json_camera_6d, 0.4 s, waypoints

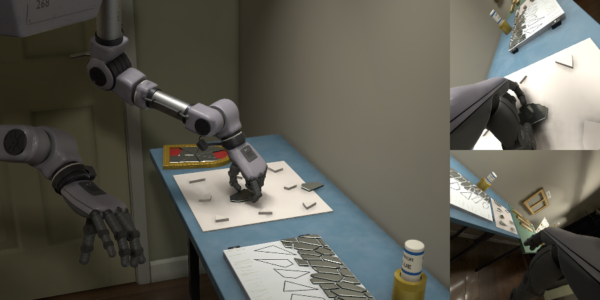R -195 183 1043, 8 100 -3, 85 -9 -51, 96, tips 15 -12 123, 26 105 124, 5 106 125, -16 106 122, -40 102 103. L 54 119 1609, -1 82 58, -72 -40 56, 21, tips 15 -22 108, 23 -71 110, 5 -44 71, -11 -41 63, -27 -38 57. Base. Camera 1539, -1 -92 -38
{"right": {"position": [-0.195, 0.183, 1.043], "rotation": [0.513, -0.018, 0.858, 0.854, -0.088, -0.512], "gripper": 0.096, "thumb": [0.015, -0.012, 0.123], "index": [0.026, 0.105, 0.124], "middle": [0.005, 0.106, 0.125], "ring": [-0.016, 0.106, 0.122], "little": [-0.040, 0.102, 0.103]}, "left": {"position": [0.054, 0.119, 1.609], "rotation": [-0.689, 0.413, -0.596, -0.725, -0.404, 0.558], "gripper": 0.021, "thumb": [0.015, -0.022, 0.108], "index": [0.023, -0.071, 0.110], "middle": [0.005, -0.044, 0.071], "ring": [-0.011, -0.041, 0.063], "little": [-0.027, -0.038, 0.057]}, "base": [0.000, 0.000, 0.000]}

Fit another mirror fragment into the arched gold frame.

{"right": {"position": [-0.195, 0.183, 1.043], "rotation": [0.513, -0.017, 0.858, 0.854, -0.088, -0.512], "gripper": 0.096, "thumb": [0.015, -0.012, 0.123], "index": [0.026, 0.105, 0.124], "middle": [0.005, 0.106, 0.125], "ring": [-0.016, 0.106, 0.122], "little": [-0.040, 0.102, 0.103]}, "left": {"position": [0.055, 0.109, 1.603], "rotation": [-0.689, 0.413, -0.595, -0.725, -0.404, 0.558], "gripper": 0.006, "thumb": [0.016, -0.029, 0.106], "index": [0.023, -0.063, 0.107], "middle": [0.005, -0.044, 0.069], "ring": [-0.011, -0.041, 0.061], "little": [-0.027, -0.038, 0.056]}, "base": [0.000, 0.000, 0.000]}
